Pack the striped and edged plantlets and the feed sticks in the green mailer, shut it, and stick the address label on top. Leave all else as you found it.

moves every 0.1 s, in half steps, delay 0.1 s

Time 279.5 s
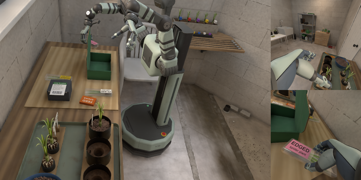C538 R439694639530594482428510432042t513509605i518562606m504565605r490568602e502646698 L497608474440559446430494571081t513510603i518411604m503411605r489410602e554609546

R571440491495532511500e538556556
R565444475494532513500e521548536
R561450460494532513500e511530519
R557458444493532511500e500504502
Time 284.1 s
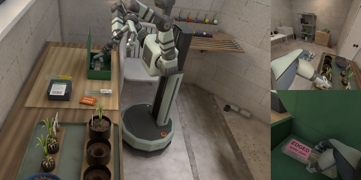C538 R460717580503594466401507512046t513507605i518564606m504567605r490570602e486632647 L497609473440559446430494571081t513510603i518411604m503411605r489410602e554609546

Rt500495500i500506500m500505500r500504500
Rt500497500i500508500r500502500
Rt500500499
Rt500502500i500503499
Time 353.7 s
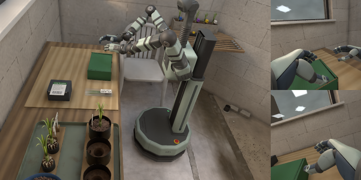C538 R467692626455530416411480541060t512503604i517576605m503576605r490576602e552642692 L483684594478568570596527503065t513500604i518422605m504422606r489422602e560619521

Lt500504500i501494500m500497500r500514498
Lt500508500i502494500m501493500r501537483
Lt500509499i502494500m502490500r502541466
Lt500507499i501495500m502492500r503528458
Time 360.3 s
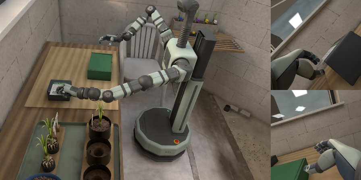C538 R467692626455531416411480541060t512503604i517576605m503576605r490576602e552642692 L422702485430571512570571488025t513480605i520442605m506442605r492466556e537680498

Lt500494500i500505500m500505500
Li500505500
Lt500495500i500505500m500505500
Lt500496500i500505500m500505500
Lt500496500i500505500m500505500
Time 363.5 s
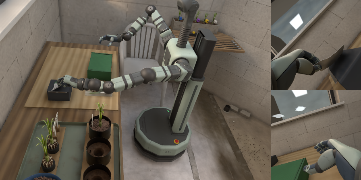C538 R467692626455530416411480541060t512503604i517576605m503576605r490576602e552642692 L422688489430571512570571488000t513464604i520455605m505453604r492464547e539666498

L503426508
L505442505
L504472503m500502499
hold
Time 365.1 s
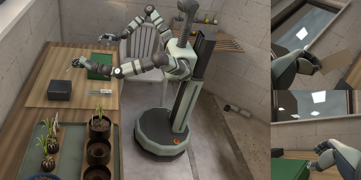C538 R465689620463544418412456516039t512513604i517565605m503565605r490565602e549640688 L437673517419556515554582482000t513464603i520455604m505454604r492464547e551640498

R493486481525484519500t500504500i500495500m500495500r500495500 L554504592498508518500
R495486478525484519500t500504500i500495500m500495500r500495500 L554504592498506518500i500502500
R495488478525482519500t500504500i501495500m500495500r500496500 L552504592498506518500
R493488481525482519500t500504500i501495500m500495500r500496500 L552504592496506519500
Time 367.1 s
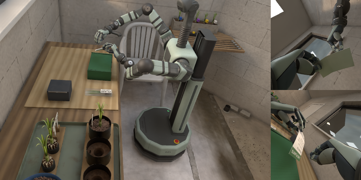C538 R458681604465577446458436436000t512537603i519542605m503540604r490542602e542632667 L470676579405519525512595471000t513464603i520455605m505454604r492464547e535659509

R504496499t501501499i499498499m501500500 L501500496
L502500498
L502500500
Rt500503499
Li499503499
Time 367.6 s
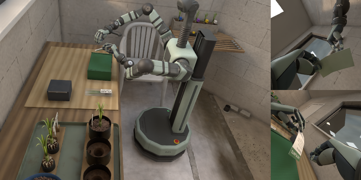C538 R459680604465577446458436436000t512535603i518542605m504541605r490542602e542631667 L470676578405519525512595471000t513464603i520455605m505454604r492464547e535659509

R504502499 L504502497
R505506495 L505510495e498518488
R509514489 L507520491500502500500e499534480
R514522482 L506532485500504502500e499542476
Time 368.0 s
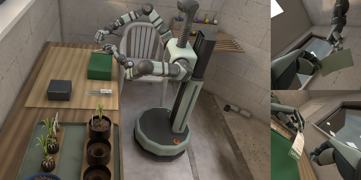C538 R459682603465577446458436436000t512535604i518542605m504541605r490542602e542632667 L471678578405519526512595471000t513464603i520455605m505454604r492464547e535663506

R517528480 L508540481500504502500e501548476
R519530477 L508540481500504500500e507552473
R519530477 L506534483e509548475
R519532477500498502500 L506530483e509542477
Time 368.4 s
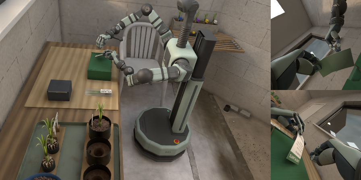C538 R462688598465577446457436436000t512535604i518542605m504541605r490542602e541632665 L471686574406519528511595471000t513464603i520455605m505454604r492464547e535671502

R519532477 L504528485e510540481
R515530478 L503526490e508540483
R510526481 L503522490e508538485
R506526483 L503516492e505528491
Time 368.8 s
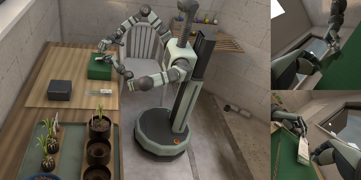C538 R466696593465576446459436436000t512535604i518542605m504541605r490542602e537634662 L472693571406519528510595471000t513464603i520455605m505454604r492464547e538682496

R504524483 L502510498e505520493
R502522484 Le502512498
R502522486 L502500500
R502520488
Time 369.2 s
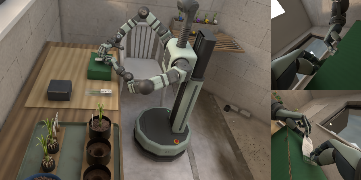C538 R466701589465576446459435436000t512535603i518542605m504541605r490542602e534637660 L472694570406519528510595471000t513464603i520455605m505454604r492464547e539684495

R503516490t501505499i499496499
R503516492t502513495i499490496m500496498
Rt503519490i498484493m500493496
R502512498t503516491i498483492m500491496r500496500
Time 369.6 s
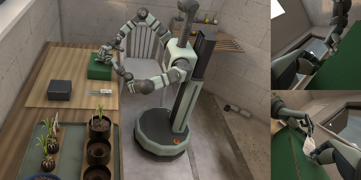C538 R466702588464576445459435436000t512540602i519542605m503542605r490542602e533638659 L472695570406519528510595471000t513464603i520455605m505454604r492464547e539684495

Rt502511495i498488495m501493497
Rt503506499i499492497m502495499
Rt503500500i500496498m502496499
Rt502501500
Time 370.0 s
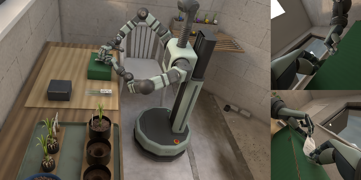C538 R466702588464576445459435436000t511540602i518541605m503542605r490538602e533638659 L472695570406519528510595471000t512464603i520455605m505454604r492464547e539684495

hold
hold
L500500500
hold
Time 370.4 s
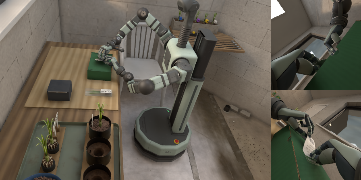C538 R466702588464576445459435436000t511540602i518540605m503542605r490538602e533638659 L472695570406519528510595471000t512464603i520455605m505454604r492464547e539684495

hold
Lt500498499i500501499
Lt500499500i500501500m500501500
Lt500501500i500499500m500499500
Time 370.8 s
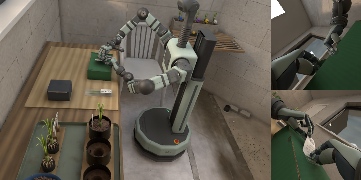C538 R466702588464576445459435436000t511540602i518540605m503542605r490538602e533638659 L472695570406519528510595471000t512465603i520455605m505454604r492464547e539684495

hold
Lt500501500i500498500m500498500
Lt500502500m500498500
Lt500505500i500495500m500495500
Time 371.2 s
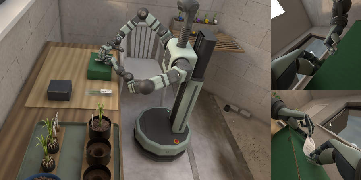C538 R466702588464576445459435436000t511540602i518540605m503542605r490538602e533638659 L472695570406519528511595471001t512466603i520453605m505452604r492464547e539684495

Lt500512500i500491500m500491500r500501504
Lt501514501m500492501
Lt501513500i500494500m500495501r500501504
Lt501510500r500501504
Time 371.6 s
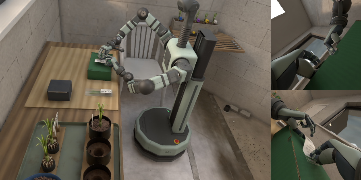C538 R466702588464576445459435436000t511540602i518540605m503542605r490538602e533638659 L472695570406519528510595471022t512479604i520445605m505444605r492465551e539684495

Lr500501504
Lt501502500r500501504
hold
Lt501498500
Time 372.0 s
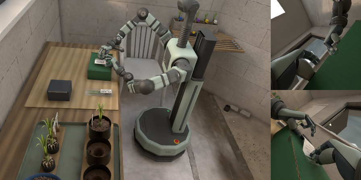C538 R466702588464576445459435436000t511540602i518540605m503542605r490538602e533638659 L472695570406519528510595471028t513484604i520444605m505443605r492466555e539684495

Lt501496501
Lt500496501
Lt500496501
L500500498t500496500e502506498
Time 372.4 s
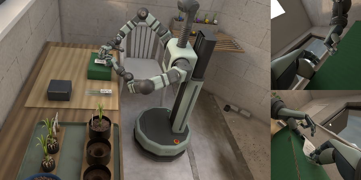C538 R466702588464576445459435436000t511540602i518540605m503542605r490538602e533638659 L472695570406519528510595471024t513480605i520444605m505443605r492466556e539684495

L501500494e507510491
L504500487e512512484
L509498479e521514475
L512496472t499500500e528516468
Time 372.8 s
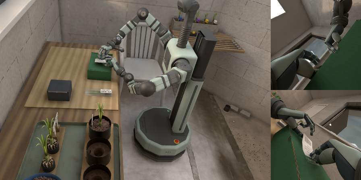C538 R466702588464576445459435436000t511540602i518540605m503542605r490538602e533639659 L472695568406519528511595471022t513478605i520444605m505443605r492466556e540686493

L518494469e530506466
L528488466e534496463
L537474459
L546462450
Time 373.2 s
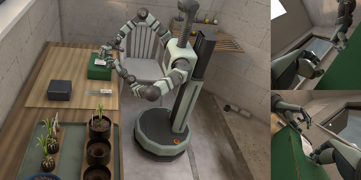C538 R466702588464576445459435436000t511540602i518540605m503542605r490538602e533638659 L479691560406519528511595470022t513478605i520444605m505443605r492466556e550686483

L553450441
L555446440
L551450445
L537462457
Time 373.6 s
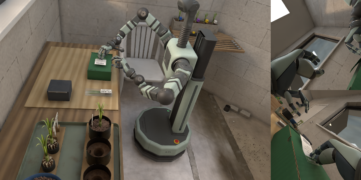C538 R466702588464576445459435436000t511540602i518540605m503542605r490538602e533638659 L489682548406519528511595470022t513478605i520444605m505443605r492466556e563680473

L517480480
hold
hold
hold
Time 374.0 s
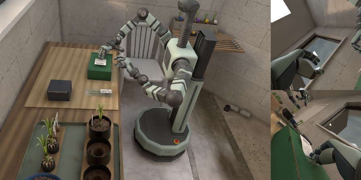C538 R466702587464576445459435436000t511540602i518540605m503542605r490538602e533638659 L492678544406519528511595470022t513478605i520444605m505443605r492466556e574678468

hold
hold
L500500502
hold
L500500502
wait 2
R501512490
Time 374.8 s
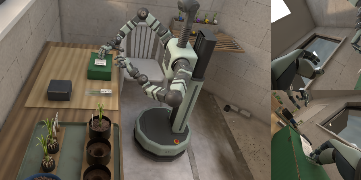C538 R466702587464576445459435436000t511540602i518540605m503542605r490538602e533638659 L492678544406519528511595470022t513478605i520444605m505443605r492466556e574679468

R501512478
R501512460
R501512443
R501512433
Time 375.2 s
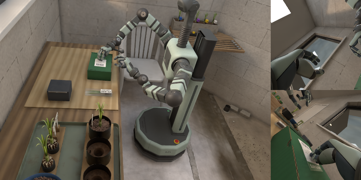C538 R466702580464576445459435436000t511540602i518540605m503542606r490538602e532638653 L492678544406519528511595470022t513478605i520444605m505443605r492466556e573679468

R505512433
R513512446
R523514463
R527512492
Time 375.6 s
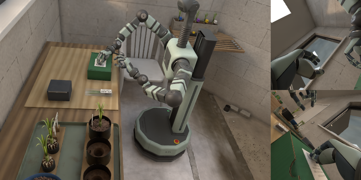C538 R467702569464576446459435436000t510540602i518540605m503542606r490538602e531638647 L492678544406519528511595470022t513478605i520444605m505443605r492466556e574679468

R525512523
R515512551
R505512568
R495512573
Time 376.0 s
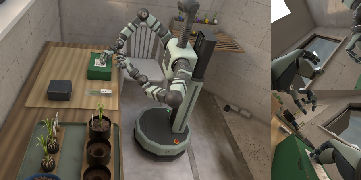C538 R471702576464576445459435436000t511540602i518540605m503543606r490539602e533637652 L492678544406519528511595470022t513478605i520444605m505443605r492466556e574679468

R489512568
R475512554
R462510535
R453510512
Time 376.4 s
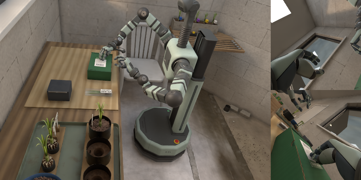C538 R468702586464576445460435436000t511540602i518540605m503543606r490539603e533638658 L493678544406519528510595470022t513478605i520444605m505443605r492466556e574679468

R453512492
R468512468
R485512449
R498512438
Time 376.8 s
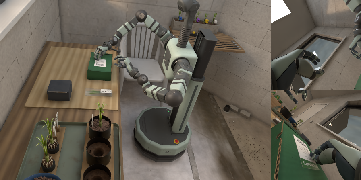C538 R460702580464576445459435436000t511540602i518540605m503542606r490538602e530642653 L492678544406519528511595470022t513478605i520444605m505443605r492466556e573679468

R505512433
R506510439
R506504451
R506488469
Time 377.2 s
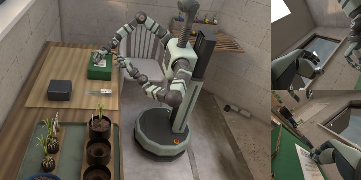C538 R460702569464576446459435436000t510540602i518540605m503542606r490538602e529642646 L492678544406519528511595470022t513478605i520444605m505443605r492466556e573679468

R504470485
R503456496t503501500i499499499m501498499r500503500
R504456501t503502500
R502474502t503503499i499498499
